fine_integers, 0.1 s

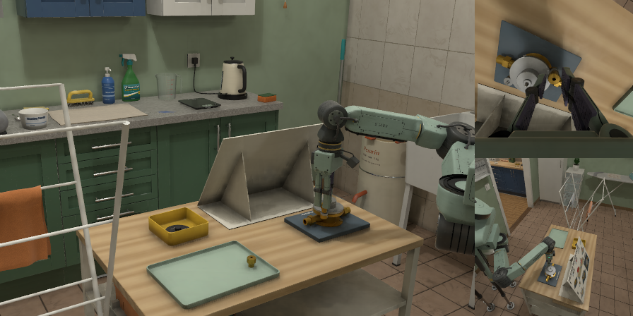R 611 -141 104, 0 0 -100, 3 100 0, 28. Base. Camera 95 1178 681, 50 -81 -31, -85 -53 3
61129,-14142,10438,-398,-31410,-32,2811,0,0,0

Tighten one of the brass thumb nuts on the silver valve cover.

61139,-14132,10430,-424,-31410,-34,1718,5,-5,0
